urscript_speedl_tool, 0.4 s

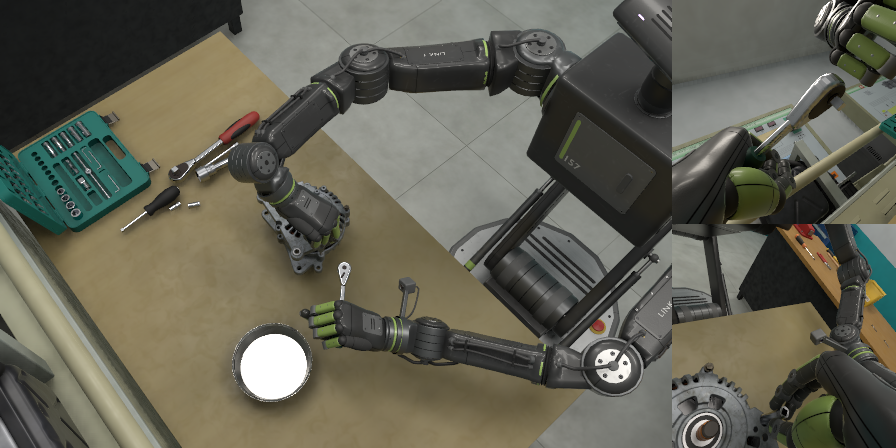R -41 1069 556, -1 100 -2, 93 0 -37, 4, tips 15 37 124, 23 57 125, 6 55 125, -10 41 61, -21 40 56. L -66 1055 372, -94 34 -4, 34 94 -7, 0, tips 26 -67 106, 21 -44 62, 5 -40 64, -10 -36 59, -18 -33 50. Camera 1968, -1 88 47, 100 1 0

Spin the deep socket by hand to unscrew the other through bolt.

speedl(in_tool([0.002, -0.001, -0.001, 0.00, 0.01, -0.12]), a=5) # right
rq_move(255) # right
set_thumb([-0.001, 0.010, -0.004]) # right
set_index([0.001, -0.005, -0.001]) # right
set_middle([0.000, -0.004, -0.001]) # right
set_ring([0.000, 0.002, -0.005]) # right
set_little([0.001, 0.003, -0.005]) # right
speedl(in_tool([0.000, 0.000, 0.000, 0.00, 0.00, 0.00]), a=5) # left
rq_move(255) # left
set_thumb([0.000, 0.000, 0.000]) # left
set_index([0.000, 0.000, 0.000]) # left
set_middle([0.000, 0.000, 0.000]) # left
set_ring([0.000, 0.000, 0.000]) # left
set_little([0.000, 0.000, 0.000]) # left
